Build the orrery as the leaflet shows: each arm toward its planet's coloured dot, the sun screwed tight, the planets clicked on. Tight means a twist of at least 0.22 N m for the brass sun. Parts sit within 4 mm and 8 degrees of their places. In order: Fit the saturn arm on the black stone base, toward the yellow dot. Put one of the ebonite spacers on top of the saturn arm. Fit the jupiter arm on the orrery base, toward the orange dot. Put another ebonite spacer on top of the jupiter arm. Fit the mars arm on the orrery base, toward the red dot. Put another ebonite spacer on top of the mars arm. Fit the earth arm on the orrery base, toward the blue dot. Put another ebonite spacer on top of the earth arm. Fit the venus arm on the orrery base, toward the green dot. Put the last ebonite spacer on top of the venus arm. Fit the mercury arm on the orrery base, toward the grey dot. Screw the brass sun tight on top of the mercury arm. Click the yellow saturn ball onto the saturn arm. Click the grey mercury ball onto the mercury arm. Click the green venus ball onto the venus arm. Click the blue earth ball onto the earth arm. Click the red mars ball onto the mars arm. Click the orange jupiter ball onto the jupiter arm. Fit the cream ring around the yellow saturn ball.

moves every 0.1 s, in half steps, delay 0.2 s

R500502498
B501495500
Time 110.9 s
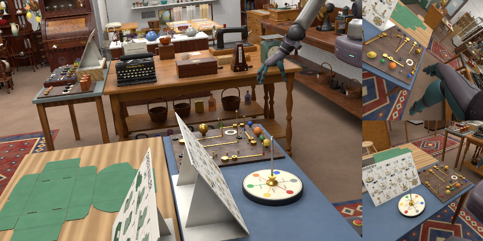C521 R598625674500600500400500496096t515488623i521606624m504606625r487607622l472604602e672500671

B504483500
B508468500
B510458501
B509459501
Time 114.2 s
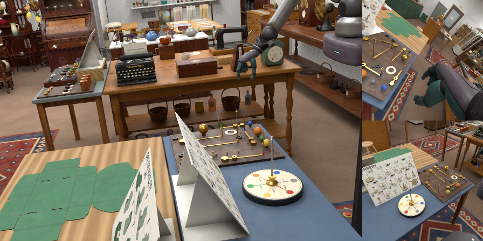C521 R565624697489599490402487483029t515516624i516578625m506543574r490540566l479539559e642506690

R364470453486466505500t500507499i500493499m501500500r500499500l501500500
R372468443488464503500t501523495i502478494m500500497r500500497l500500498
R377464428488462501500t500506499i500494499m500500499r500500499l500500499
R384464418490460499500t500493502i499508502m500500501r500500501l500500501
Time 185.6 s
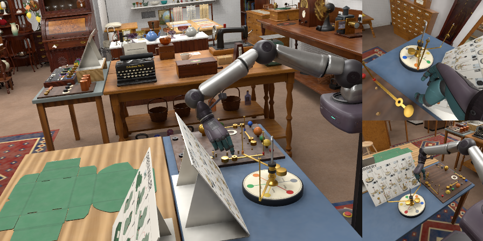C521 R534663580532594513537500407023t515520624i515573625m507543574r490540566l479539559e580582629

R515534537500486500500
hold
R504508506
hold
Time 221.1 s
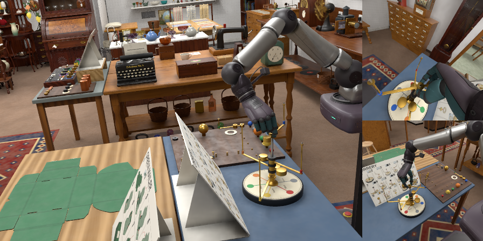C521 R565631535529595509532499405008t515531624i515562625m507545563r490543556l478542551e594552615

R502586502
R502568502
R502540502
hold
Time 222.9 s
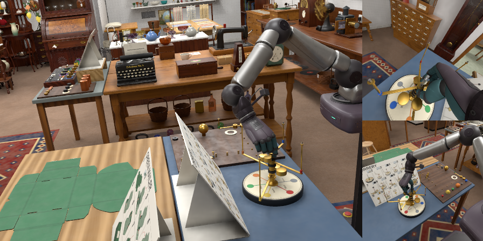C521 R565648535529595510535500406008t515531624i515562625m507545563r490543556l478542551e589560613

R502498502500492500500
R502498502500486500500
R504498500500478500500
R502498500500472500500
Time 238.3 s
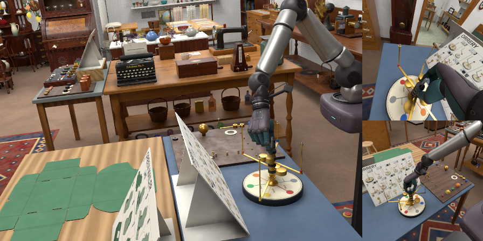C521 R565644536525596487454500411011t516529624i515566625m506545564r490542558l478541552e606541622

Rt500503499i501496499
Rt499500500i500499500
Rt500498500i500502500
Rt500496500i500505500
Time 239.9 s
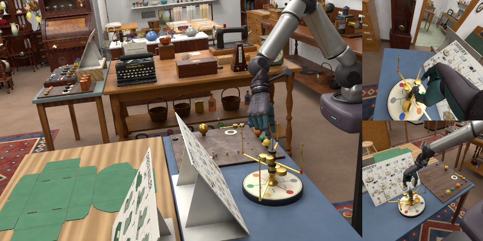C521 R564626542524596488454500411023t515521624i515573625m506543574r490541565l479539560e618533623

R488534641
R488544643500496500500
R490548645500496500500
R488548645502496500500
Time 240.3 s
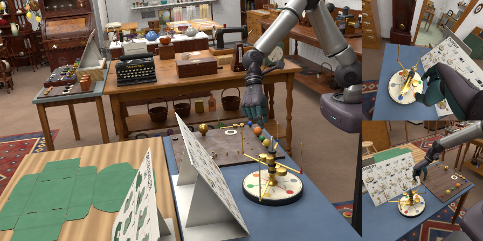C521 R562629561523596488456499410023t515521624i515573625m506543574r490540566l479539560e622533633

R488550645502496502500
R488550645502496502500
R488550645
R488550645500496500500
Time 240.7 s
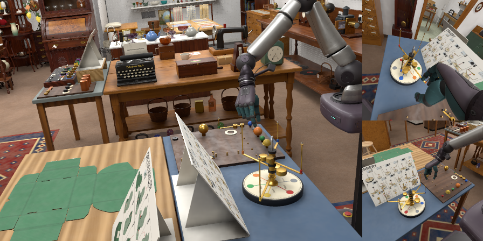C521 R560637583523597489457500410023t515521624i515573625m506543574r490540566l479539560e622536643

R488550643500496500500
R488550643502496502500
R488550643502496502500
R488550643
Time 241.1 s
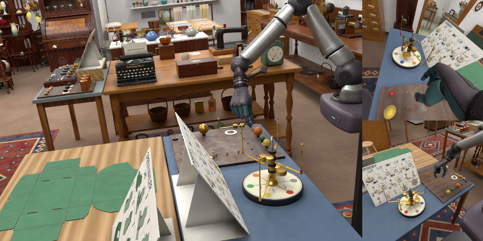C521 R557644606523597489459499409023t515521624i515573625m506543574r490540566l479539560e621542653

R488548643
R488550643502496502500
R488550643
R488550643502496502500
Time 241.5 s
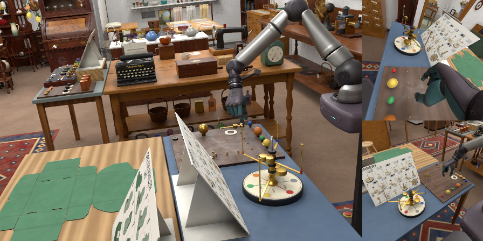C521 R555652628522597490461499408023t515521624i515573625m506543574r490540566l479539560e620549663

R488550643
R488550645500496502500
R488550641
R490550641502496502500
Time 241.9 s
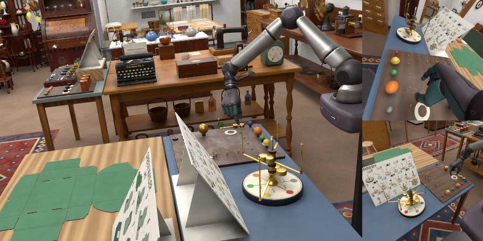C521 R552659651522597491462499407023t515521624i515573625m506543574r490540566l479539560e618559671

R490548623
R494544595
R496536558
hold
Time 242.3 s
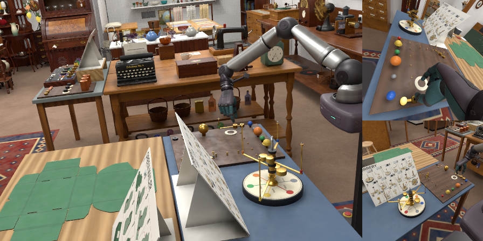C521 R550667671521597491464499407023t515521624i515573625m506543574r490540566l479539560e616570678

hold
hold
hold
hold
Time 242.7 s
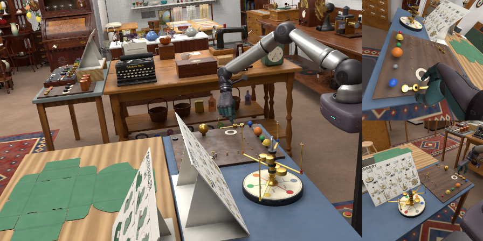C521 R550670675521597492464500407023t515521624i515573625m506543574r490540566l479539560e615573679

R502500500
R502500498
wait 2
R506516496
R508532495500498500500
R512542493
R510542493
R508530495
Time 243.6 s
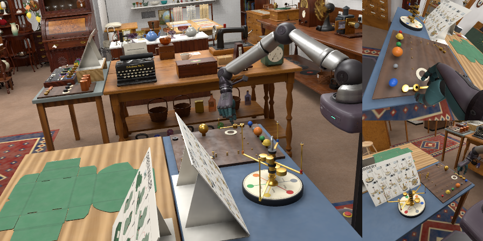C521 R551672674521597492464500407023t515521624i515573625m506543574r490540566l479539560e614575680

R506518498
hold
hold
hold
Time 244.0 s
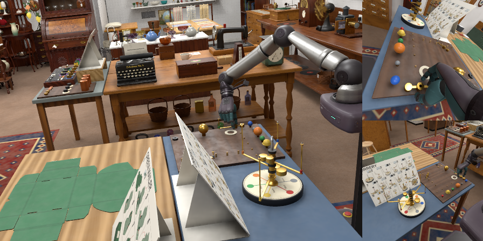C521 R552677674521597492465500406023t515521624i515573625m506543574r490540566l479539560e614577680

hold
hold
hold
R502502496
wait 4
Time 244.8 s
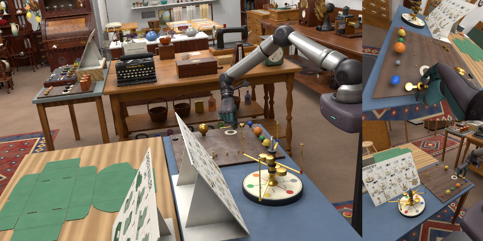C521 R552677674521597492465500406023t515521624i515573625m506543574r490540566l479539560e614577680

Rt500505500i500495500
hold
Ri500495500
Rt500504500i500495500
Rt500504500i500495500
Ri500495500
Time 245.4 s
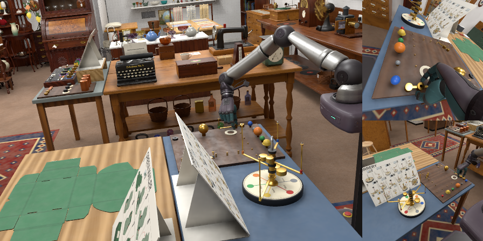C521 R552677674521597492465500406015t515526624i515568626m506543574r490540566l479539560e614577680

Rt499504500i500494500
Rt499504500i500494500
Rt499499500i500494500
Rt500503499i500496499
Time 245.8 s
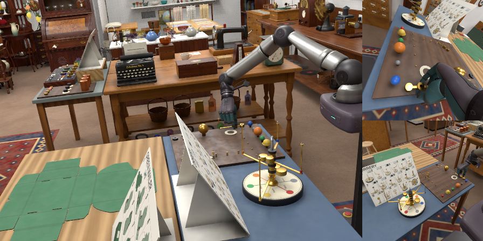C521 R552677674521597492465500406009t515529625i515562626m506543574r490540566l479539560e614577680

Rt501508498i501492497m500500498r500500498l500500498
Rt502514496i502490496m500500497r500500497l501500497
R502486498i502490496
R502458496t501513496i502489496m500500497r500500497l501501497
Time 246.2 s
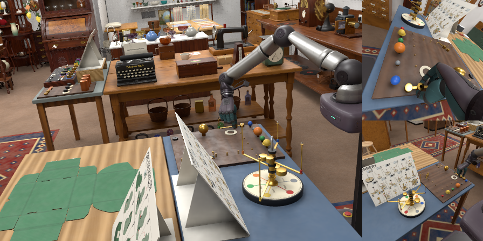C521 R552677674521597492465500406008t515529624i515560626m506543573r490540565l478539559e614577680

R499424484t501512497m500500497r500500497
R498396468m500500497l501500498
R496384442m500500497r500500497l500500498
R496388416
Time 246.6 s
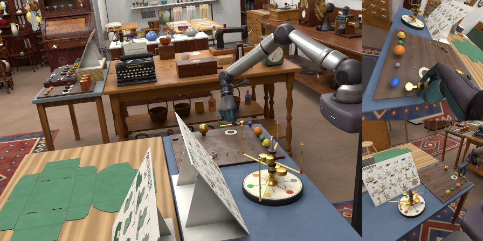C521 R552670673521597492465500406007t515530624i516561625m507544569r490540561l479540555e616571678

R493400394m500500497r500501497l500500498
R492412380498502500500
R491420372m500500497r500501498l500501498
R491426368
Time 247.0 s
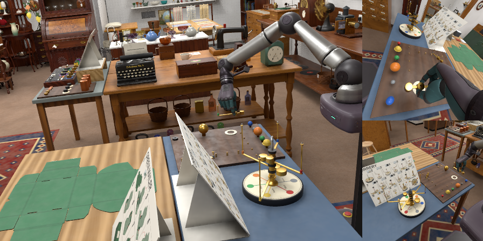C521 R550653660521597492465500406007t515530624i516561625m507544566r490541558l479540553e619558671

R493428366
R493430366m500501498r499501499l500501499
R495432366
R497436364500502500500
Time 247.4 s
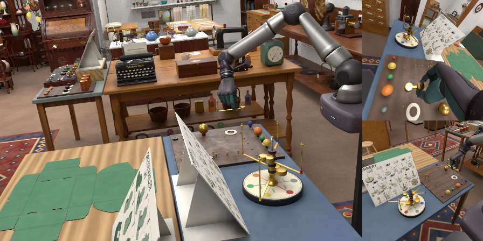C521 R549640638521597491464500407007t515530624i516561625m507544564r490541557l478541552e621548662

R500440362
R504444359
R508450357
R514456357
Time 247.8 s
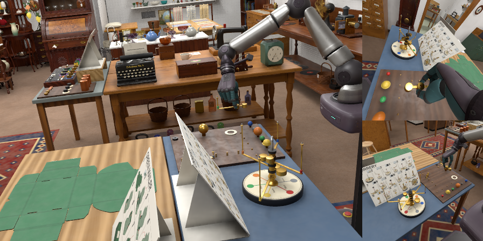C521 R548631619521597492463500407008t515530624i516561625m507545562r490542556l478541551e622541652

R518464356
R522470354
R526476354500502500500
R530482354
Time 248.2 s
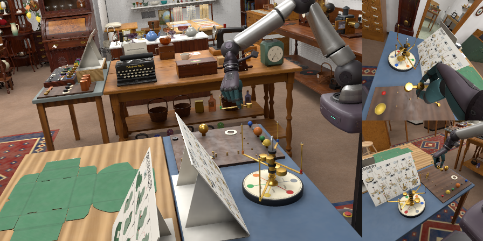C521 R550625596521597492463500407007t515530624i516561625m507545562r490542556l478541551e623536643

R536488355
R538492355498502500500
R542496357
R542498357
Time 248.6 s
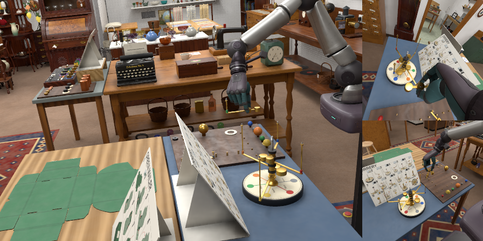C521 R554622574521597492462500407007t515530624i516561625m507545562r490542556l478541551e623533635

R542500359
R542500359
R538504377
R530510406
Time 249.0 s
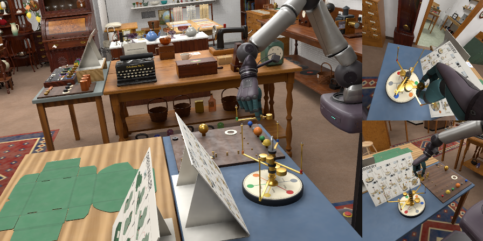C521 R560621551521597491462500407007t515530624i516561625m507545562r490542556l478541551e620532626

R520514440
hold
R505506490
hold
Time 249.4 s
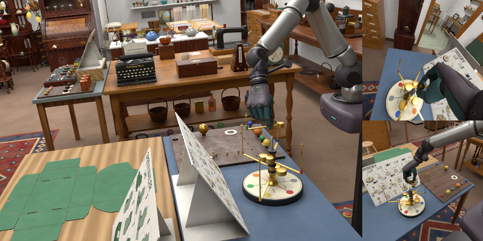C521 R565623536521597491462500407007t515530624i516561625m507545562r490542556l478541551e618533621

hold
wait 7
R502500506
hold
hold
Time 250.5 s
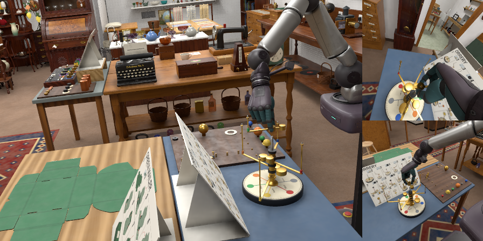C521 R565623535521597491462500408007t515530624i516561625m507545562r490542556l478541551e618533621

hold
hold
R500512502
R500524502498498500500
R502530502
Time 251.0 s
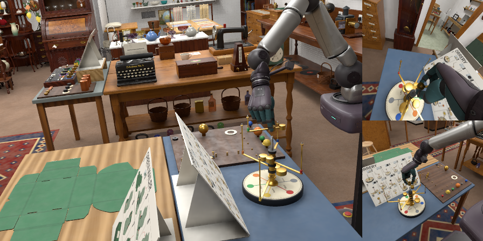C521 R565624536521597491462500408007t515530624i516561625m507545562r490542556l478541551e618533621

R502528502
R502524502
R502528502
R502548502
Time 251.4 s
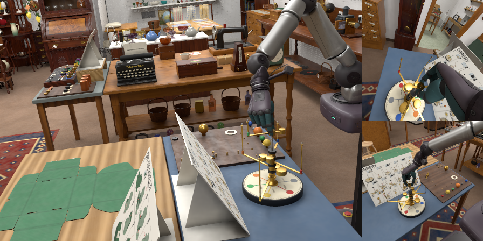C521 R565628535521597490463499407007t515530624i516561625m507545562r490542556l478541551e615535622

R502566502
R502570502
R502562502
R502540502
